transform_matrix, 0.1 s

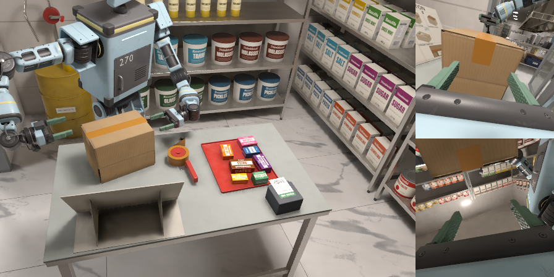R 216 -526 286, 38 92 0, -92 38 -1, 96. L 373 -145 164, -38 -92 0, -92 38 0, 96. Base. Camera 1290 -1133 1124, -42 67 -61, 82 57 6
right matrix: 0.010 -0.924 0.382 0.216 0.001 0.382 0.924 -0.526 -1.000 -0.009 0.005 0.286; gripper: 0.096
left matrix: -0.002 -0.924 -0.383 0.373 -0.004 0.383 -0.924 -0.145 1.000 -0.001 -0.005 0.164; gripper: 0.096
base: 0.000 0.000 0.000

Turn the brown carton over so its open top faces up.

right matrix: 0.008 -0.925 0.380 0.217 0.003 0.380 0.925 -0.527 -1.000 -0.006 0.005 0.234
left matrix: -0.002 -0.924 -0.382 0.373 -0.007 0.382 -0.924 -0.145 1.000 0.000 -0.007 0.164
